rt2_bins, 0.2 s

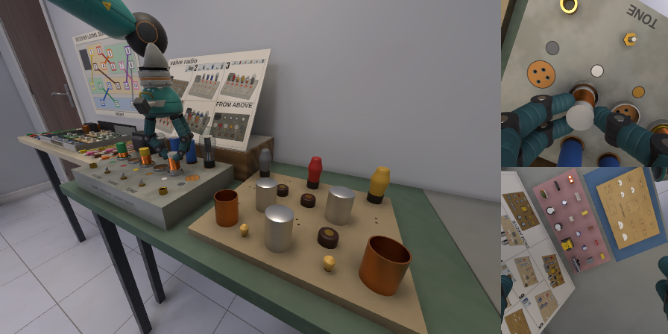R 297 -365 334, 0 1 -100, 0 100 1, 126, tips 0 -75 146, 12 74 147, -12 74 147. L 304 511 91, 3 -1 -100, -70 72 -3, 13, tips 0 14 143, 12 -16 146, -12 -16 145. Base. Head 49 23. Camera 168 70 234, 61 69 -39, 75 -66 0

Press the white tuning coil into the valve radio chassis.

0 128 128 128 128 128 128 0 128 128 128 128 128 128 128 128 128 128 128 122 128 128 128 255 128 128 128 128 128 128 128 128 128 128 128 128 128 128
